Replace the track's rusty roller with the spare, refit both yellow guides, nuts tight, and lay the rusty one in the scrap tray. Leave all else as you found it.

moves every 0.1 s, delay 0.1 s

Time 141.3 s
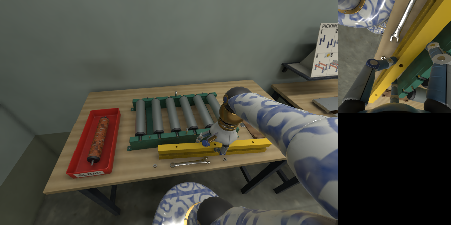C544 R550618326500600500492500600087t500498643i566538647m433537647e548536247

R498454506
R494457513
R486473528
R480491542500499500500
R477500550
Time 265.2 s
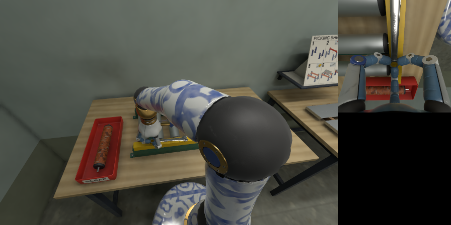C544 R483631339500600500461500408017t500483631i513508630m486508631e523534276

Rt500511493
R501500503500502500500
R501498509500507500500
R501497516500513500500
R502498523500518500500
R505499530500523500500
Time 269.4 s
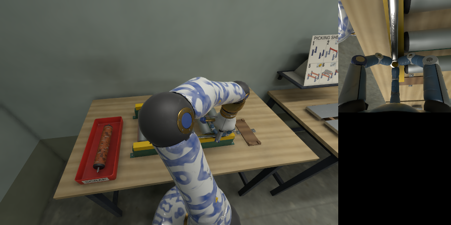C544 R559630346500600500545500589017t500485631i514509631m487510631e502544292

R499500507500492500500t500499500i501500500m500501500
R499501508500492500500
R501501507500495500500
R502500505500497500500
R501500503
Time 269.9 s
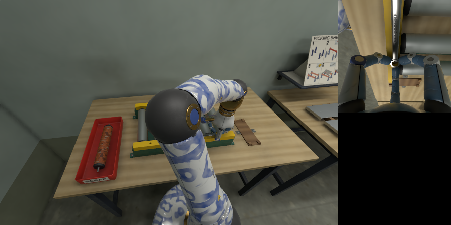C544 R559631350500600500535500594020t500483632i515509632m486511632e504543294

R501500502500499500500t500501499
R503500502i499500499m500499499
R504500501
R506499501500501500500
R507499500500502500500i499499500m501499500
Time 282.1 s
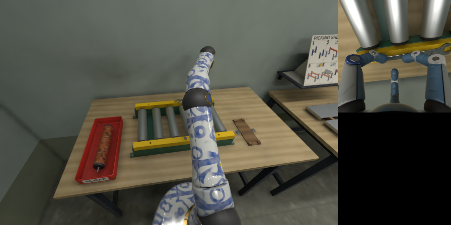C544 R547627416498600499410498544036t500474633i522513633m478513633e525573339

R515500501501463499500
R513501500501468499500
R509503500500476499500
R506503500500486499500
R502501500500494500500
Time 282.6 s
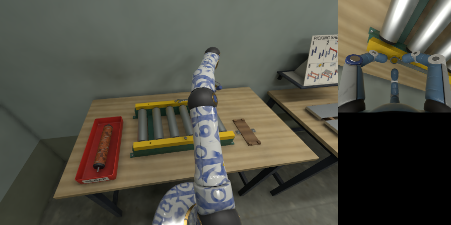C544 R553628416500600500401500487036t500474633i522513633m478513633e530573339

hold
hold
hold
R499501500500499500500
R499503500500498500500
R499505500500498500500
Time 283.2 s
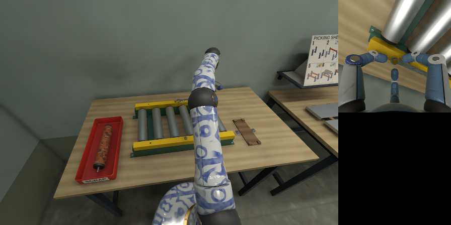C544 R553628416500600500401500484036t500474633i522513633m478513633e530573339

R499505500
R499504500
R500504500
R500504500
R500500500
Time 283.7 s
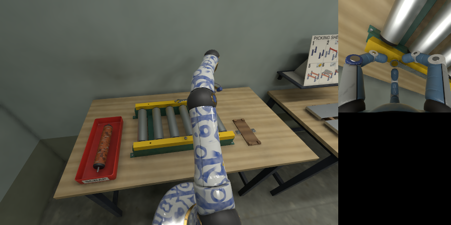C544 R553631416500600500401500483036t500475632i522513632m478513633e529574339

hold
hold
Rt500499500
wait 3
R500499500t500505500i496497500m504497500
hold
R500499500i496497500m504497500
Rt500503500i496498500m504498500
Rt500503500
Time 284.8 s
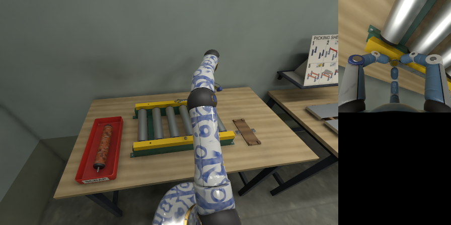C544 R553630416500600500401500483027t500478632i519511633m481511633e529574339

Rt500503500
Rt500501499i497498498m503498498
Rt500503498i493496496m507496496
R499499499t500504497i492495495m508495495
R498499498501501499500t500502499i496498498m504498498
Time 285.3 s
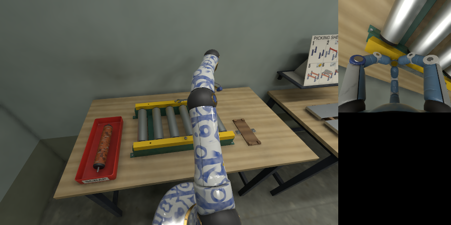C544 R553630416500600500401500483018t500482631i514508631m486508631e529573339

R497500498m503499499
R496499498
R496500499i498499499m502499499
R495500500t500501499m501500499
R495500499i499499500
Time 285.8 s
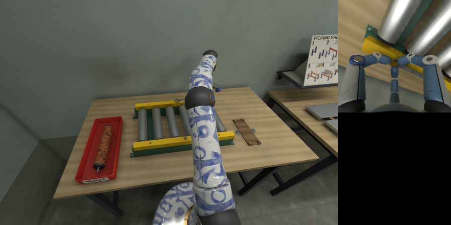C544 R551630416500600501401501484018t500481632i514508631m486508631e527572338

R496500497500501500500t500501500i500499500
R497501496500502500500m501499500
R497501497500502500500
R498501497t500501499m500499500
hold
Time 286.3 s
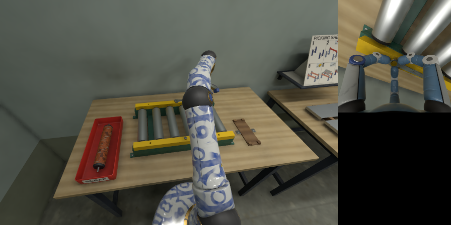C544 R549631414500600501401501486019t500481632i515508632m486508632e524570336

hold
Rt500502499i499499499m501499499
Rt500506497i494496496m506496496
Rt500510494i488492491m512493491
Rt500513492i484490488m516490488
R500500500
hold
Ri484491488
R500499496500504500500
R500497490500509500500
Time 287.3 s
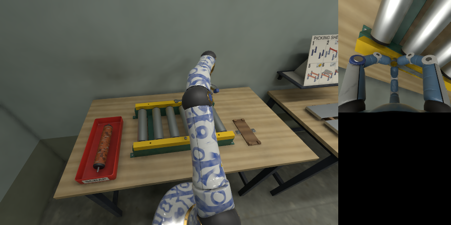C544 R549631413500600500401500489016t500482631i514507631m487507631e524569335

R499496482500514500500
R498497476500518501500
R496499469500524500500
R492499464499529500500e477478473
R487498461499531500500e476480471
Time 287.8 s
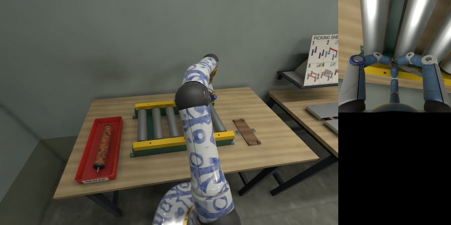C544 R548630399500600501404500527016t500482631i514507631m487507631e516558324

R483499462499532500500e477481469
R478499465499532500500e479484469
R474499468499532500500e479487469
R470499471499532500500e478491470
R467499474500532500500e478494472
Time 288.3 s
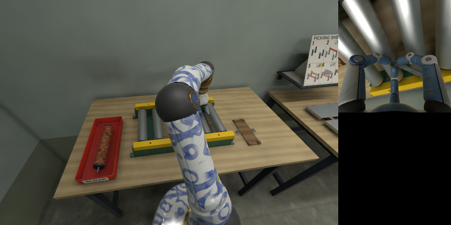C544 R536630381500600501435500576016t500482631i514507631m487507631e504550307

R463499478500532500500e477498475
R461499483499532500500e476502479
R460499488499532501500e475506483
R459500493500532501500e473510486
R458500498500532500500
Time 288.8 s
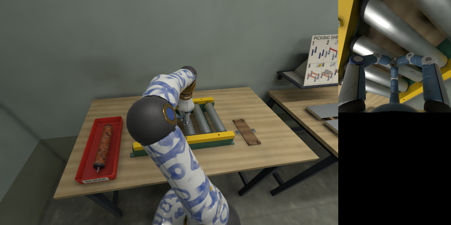C544 R516630372500600500490500599016t500482631i513507632m487507631e491551296

R457499503500532500500
R458499508500532501500i485490487
R459500513500532501500
R461500518500532501500e479526510
R462500522501532500500
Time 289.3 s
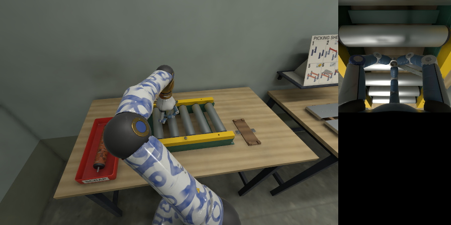C544 R494630376500600499548500588016t500481632i513507631m487507631e478562297

R466500526501532500500
R469500529501531501500
R474500531501529501500
R478500532501527501500t500513491m515489487
R483500530501525501500
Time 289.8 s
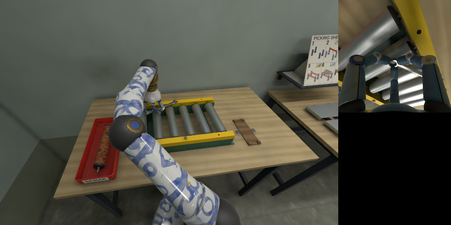C544 R479630391501600499587500549016t500482632i513507631m486507632e476574310

R487500528501522501500
R490500527501519501500
R492500525501517500500
R495500521501515500500
R496501518501512501500
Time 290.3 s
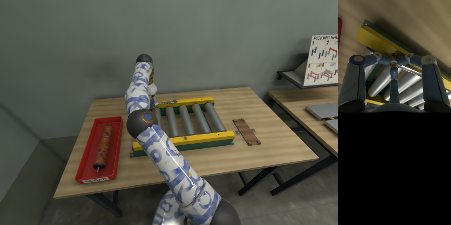C544 R475630403501600499599499516016t500482632i512507631m485507632e483582323

R497501515501509501500
R498500512501506500500
R499500508501504500500i488491489m517489486
R499500506
hold
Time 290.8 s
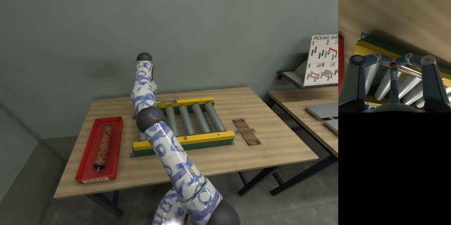C544 R474630407500600500600500505016t500482631i511506631m484507632e487584328

hold
R499500502t500512492i489491490m517489486
R499501499501496500500t500506496i494495495m509494494
R499501494501493500500t500499500i499500500m501500500e488499492
R499500491500491500500i501500500m500501500
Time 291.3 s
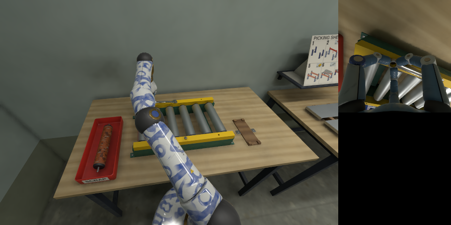C544 R474630405500600500600500509017t500482631i511507631m484507632e485584326

R499501490500491500500i501500500
R499501492500494499500
R499500495500497499500m500499500
R499500497500498500500
R499499497500498500500i499499499m501499500
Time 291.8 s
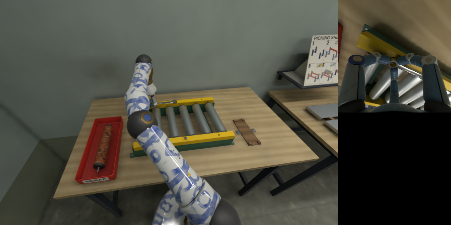C544 R474631402500600501598500519019t500480632i513507632m483508632e481582321

R497499498
R494500499500501500500
R492500500500502500500t500501499i499499499m501499499
R492499501500503500500
R493499503500505500500
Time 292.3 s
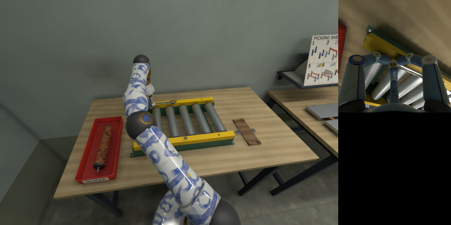C544 R471630401500600501599500517019t500480632i512507631m483508632e481583322

R494499505500506500500m501499499
R496499504
Ri498499499m502499499
Rt500502499
hold
Rt500498499i501501499m499501499
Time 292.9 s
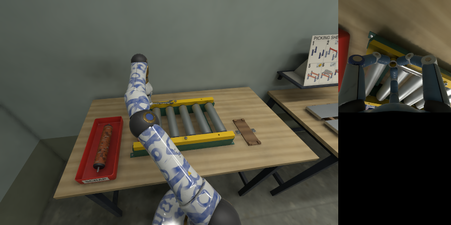C544 R469630403500600501599500512018t500481631i512507631m484508632e483584324

Rt500496499i504502499m497502499
Rt500495499i504503499m496502499
Rt500497501i506503501m497502501
R500499500t500500502i505503502
R501494500m500501501
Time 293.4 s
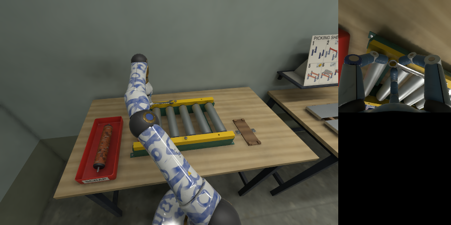C544 R469630403500600501599500512029t500476631i518510631m480510632e483584324

R502490500500497500500
R506491501500485500500i501501501m500501500
R510495502500472500500
R514498503499464500500
R515500502499461500500e504497501
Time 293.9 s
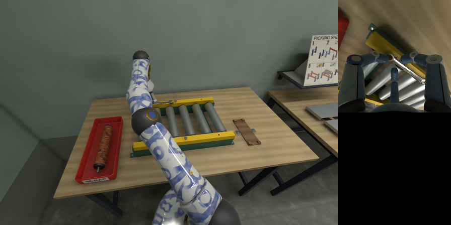C544 R473627404500600500589500546030t500477632i520512632m480511632e485581325

R515500502500460500500e501497500
R515500502500460500500
R516500502500460500500
R515500502500459500500
R515499502500460500500
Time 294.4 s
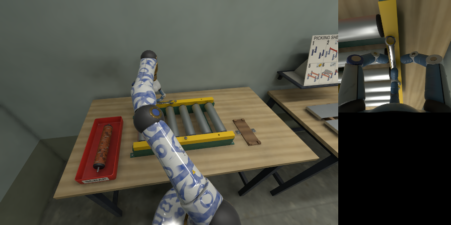C544 R481627405500600500532500595030t500477632i520512632m480511632e487578324

R515500503500463500500e505497503
R511503502500471500500
R506506501500481499500
R503507500500491499500
R502507500500497500500
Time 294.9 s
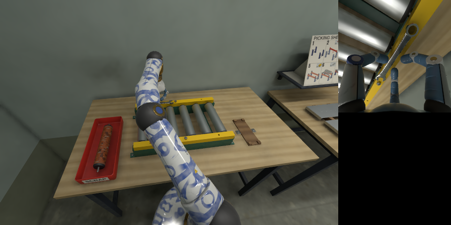C544 R486629406500600500487500599030t500477632i520512632m480511632e488577325

R500505500
hold
hold
hold
R500500499t500505500i496497500m504498500
R500501499
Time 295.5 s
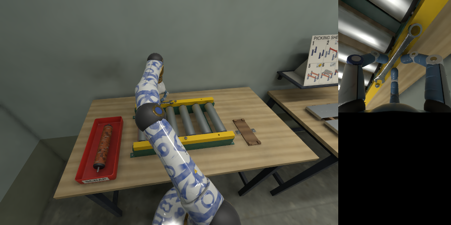C544 R486630406500600500486500599030t500477632i520512632m480511632e488577325

R500501500i496497500m504498500
Rt500504500i496498500m504498500
Ri496498500m504498500
Rt500498500i496498500m504498500
Ri496497500m504497500
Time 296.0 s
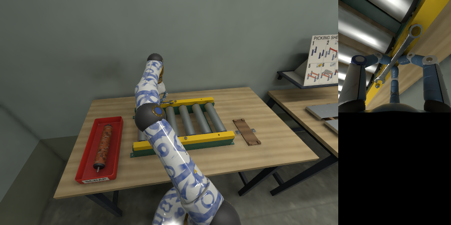C544 R486631406500600500486500599017t500482633i513508633m486508633e488577324

Ri496497500m504497500
Ri496497500m504497500
Ri496497500m504497500
Ri496497500m504497500
Ri495497500m505497500
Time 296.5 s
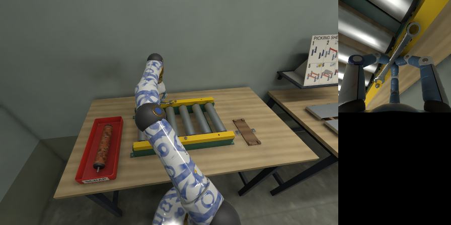C544 R486631406500600500487500599011t500479633i508505633m491505633e488577325

Ri495497500m505497500
Rt500503499i498499498m502499498
Rt500505498i496497496m504497496
Rt500506497i496497495m504497495
Rt500505498
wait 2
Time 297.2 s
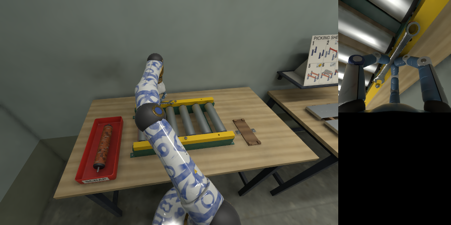C544 R486631406500600500487500599008t500480633i507504632m493505632e488577325

Re502497500
Re508491500
R501501500e513485500
Re515484500
Re515486501
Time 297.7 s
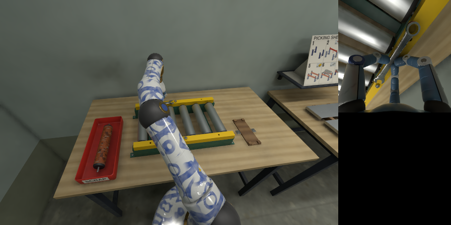C544 R486630406500600500486500599008t500480633i507504632m493505632e493572324

Re516488502
R500502500e517488503
Re517489503
Re514492503
hold
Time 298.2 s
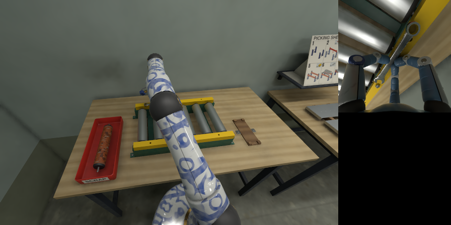C544 R486630406500600501487499599008t500480633i507504632m493505632e501567325

hold
hold
R499496500499500500500
R498490498
R501484494
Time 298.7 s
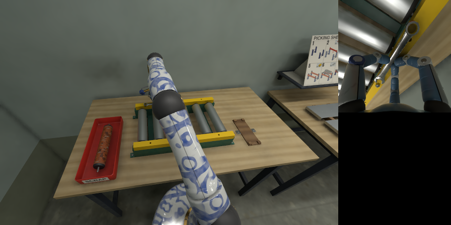C544 R486629405500600500487500599008t500480633i507504632m493505632e502566325

R505481487
R511487474
R517495461
R520498453499500499500
R522498451t500507497i493496496m507496496
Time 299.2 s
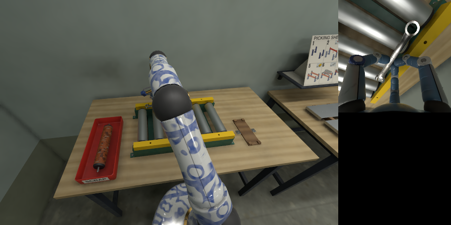C544 R492624390500600500486500599008t500480633i507504632m493504632e505551310

R522498450
R521498450t500507496i492496495m508495495
R521499451
R522499451
R522498451t500507495
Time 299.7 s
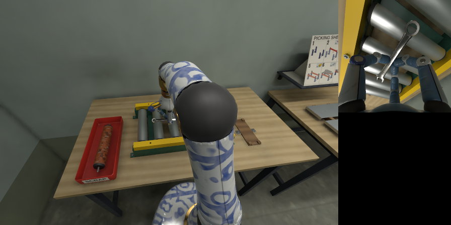C544 R504624363500600500486500599006t500481634i506503632m494504632e520536287

R521498451
R521499451
R521499451
R522498451
R521499451
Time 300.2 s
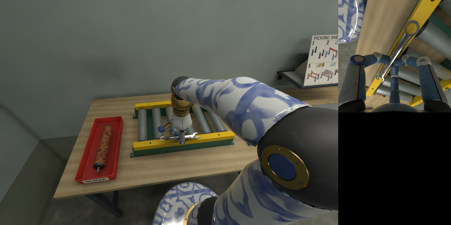C544 R515623336500600500486500599006t500481634i506503632m494503632e545533266

R521503453e545510464
R519509458e537512469
R512523474e516506486
R504534491
R500532499
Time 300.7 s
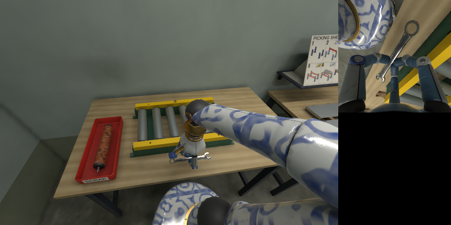C544 R523633319500600500486500599006t500481634i506503632m494503632e558536255

R500523500
R501511499
R500503500
hold
hold
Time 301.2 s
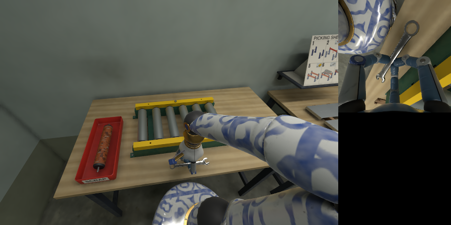C544 R523639319500600499487501599006t500481634i506503632m494503632e555535258

hold
R500500500
R500505500e501505500
R500513500e502514500
R500520500e501520500
R500524500e499521501
R500525500e498520502
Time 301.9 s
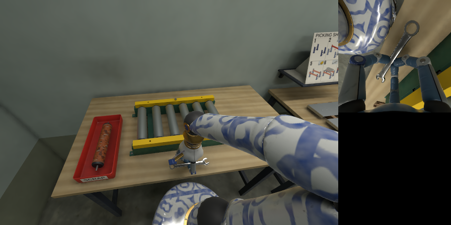C544 R523640319500600499487501599006t500481634i506503632m494503632e555536258

R500522500e499520500
R500515500e502521497
R500507500e504515496
hold
hold
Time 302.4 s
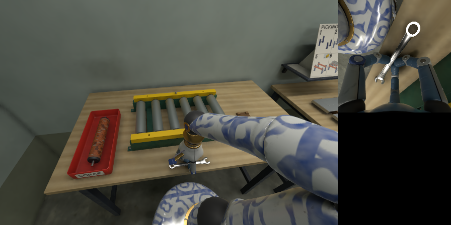C544 R523639319500600499487501599006t500481633i505504632m494505633e555535257

hold
hold
R500500500
hold
R500500500
